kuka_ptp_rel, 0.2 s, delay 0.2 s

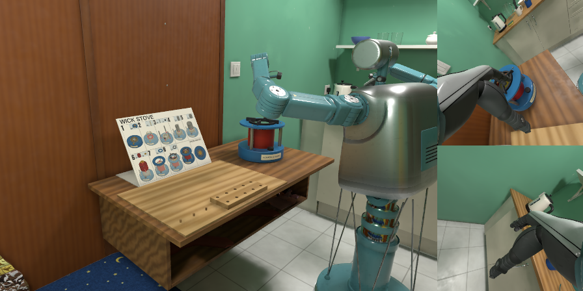R joints 72 99 -37 113 78 -84 44, 424 -521 283, 0 0 -100, 88 -48 0, 96, tips 15 -12 123, 21 106 124, 4 106 125. L joints 123 76 -84 110 119 -79 -20, 432 294 309, 0 0 -100, -51 86 0, 96, tips 15 12 123, 24 -106 124, 6 -107 125. Torso joints 242. Base. Camera -561 1283 538, 77 -56 -29, -58 -81 2

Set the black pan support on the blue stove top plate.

END
